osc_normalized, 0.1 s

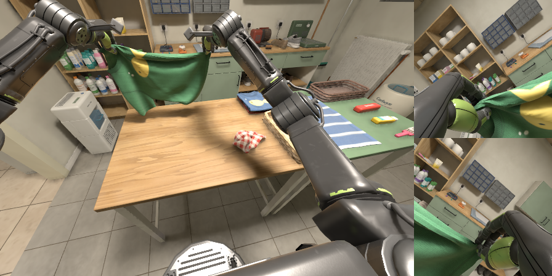R 761 -155 313, 58 -1 -81, 81 1 58, 0, tips 15 47 122, 23 58 125, 4 57 125, -12 52 122, -27 54 109. L 760 202 334, 59 1 -81, -81 0 -59, 0, tips 17 -44 122, 20 -61 126, 4 -58 125, -13 -53 122, -28 -54 109. Base. Head -12 45. Camera 104 -16 471, 69 -15 -71, -21 -98 0

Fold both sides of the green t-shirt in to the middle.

[0.010, 0.001, 0.056, -0.007, -0.037, -0.001, 1.00, 0.000, 0.000, 0.000, 0.000, 0.000, 0.000, 0.000, 0.000, 0.000, 0.000, 0.000, 0.000, 0.000, 0.000, 0.000, 0.006, 0.003, 0.050, -0.003, -0.029, 0.000, 1.00, 0.000, 0.000, 0.000, 0.000, 0.000, 0.000, 0.000, 0.000, 0.000, 0.000, 0.000, 0.000, 0.000, 0.000, 0.000, 0.000, 0.000, 0.000, 0.000, 0.000]
